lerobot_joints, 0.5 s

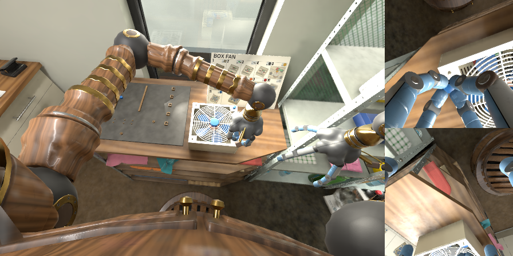R joints -70 -55 90 144 73 -109 -74, 366 -420 212, 9 15 -99, -25 96 12, 195, tips 0 -110 179, 109 0 179, 0 109 179, -109 0 179. L joints 4 84 -102 110 80 -81 41, 447 -174 156, 0 0 -100, -40 92 0, 11, tips 0 15 178, 15 0 178, 0 -16 178, -16 0 177. Torso joints 411. Base. Head 6 60. Camera 101 2 819, 49 5 -87, 10 -100 0
{"right_j1.pos": -69.6, "right_j2.pos": -55.2, "right_j3.pos": 90.5, "right_j4.pos": 144.1, "right_j5.pos": 73.3, "right_j6.pos": -109.2, "right_j7.pos": -74.3, "right_grip.pos": 100, "right_thumb_x.pos": 0.0, "right_thumb_y.pos": -109.6, "right_thumb_z.pos": 178.9, "right_index_x.pos": 109.4, "right_index_y.pos": 0.0, "right_index_z.pos": 179.0, "right_middle_x.pos": 0.0, "right_middle_y.pos": 109.5, "right_middle_z.pos": 179.0, "right_ring_x.pos": -109.4, "right_ring_y.pos": 0.0, "right_ring_z.pos": 179.0, "left_j1.pos": 3.8, "left_j2.pos": 83.8, "left_j3.pos": -101.9, "left_j4.pos": 109.8, "left_j5.pos": 79.7, "left_j6.pos": -80.8, "left_j7.pos": 41.1, "left_grip.pos": 6, "left_thumb_x.pos": 0.0, "left_thumb_y.pos": 14.9, "left_thumb_z.pos": 177.7, "left_index_x.pos": 15.0, "left_index_y.pos": 0.0, "left_index_z.pos": 177.9, "left_middle_x.pos": -0.3, "left_middle_y.pos": -15.8, "left_middle_z.pos": 178.2, "left_ring_x.pos": -15.9, "left_ring_y.pos": -0.3, "left_ring_z.pos": 177.4, "t1.pos": 411.5, "forward.pos": 0.0, "left.pos": 0.0, "turn_left.pos": 0.0, "pan.pos": 5.6, "tilt.pos": 60.2}

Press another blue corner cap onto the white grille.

{"right_j1.pos": -69.5, "right_j2.pos": -55.1, "right_j3.pos": 90.2, "right_j4.pos": 144.0, "right_j5.pos": 73.1, "right_j6.pos": -109.1, "right_j7.pos": -74.4, "right_grip.pos": 100, "right_thumb_x.pos": 0.0, "right_thumb_y.pos": -109.6, "right_thumb_z.pos": 178.9, "right_index_x.pos": 109.4, "right_index_y.pos": 0.0, "right_index_z.pos": 179.0, "right_middle_x.pos": 0.1, "right_middle_y.pos": 109.4, "right_middle_z.pos": 179.0, "right_ring_x.pos": -109.4, "right_ring_y.pos": 0.0, "right_ring_z.pos": 179.0, "left_j1.pos": 3.7, "left_j2.pos": 82.2, "left_j3.pos": -104.2, "left_j4.pos": 108.6, "left_j5.pos": 77.6, "left_j6.pos": -78.9, "left_j7.pos": 40.8, "left_grip.pos": 0, "left_thumb_x.pos": 0.0, "left_thumb_y.pos": -3.0, "left_thumb_z.pos": 166.7, "left_index_x.pos": -11.0, "left_index_y.pos": -0.2, "left_index_z.pos": 160.9, "left_middle_x.pos": -0.6, "left_middle_y.pos": 12.2, "left_middle_z.pos": 159.3, "left_ring_x.pos": 10.0, "left_ring_y.pos": -0.4, "left_ring_z.pos": 159.5, "t1.pos": 413.2, "forward.pos": 0.0, "left.pos": -0.2, "turn_left.pos": 0.0, "pan.pos": 5.5, "tilt.pos": 60.2}
